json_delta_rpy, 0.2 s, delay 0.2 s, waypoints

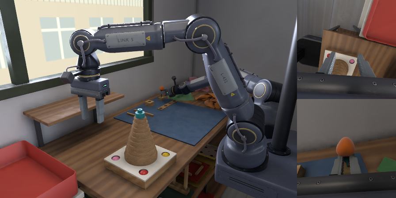R 807 -428 68, 93 -12 -34, -13 -99 0, 12. L 433 521 309, 0 0 -100, 99 16 0, 50. Base. Camera -85 923 591, 57 -75 -34, -80 -60 0

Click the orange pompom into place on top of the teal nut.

{"right": {"position": {"x": -34.6, "y": 70.8, "z": 38.3}, "rotation": {"roll": -0.1, "pitch": 0.0, "yaw": 5.1}, "grip": 0.00}, "left": {"position": {"x": 0.0, "y": 0.1, "z": -0.1}}, "base": {"forward": 0.8, "left": 0.8, "turn_left": 0.0}}
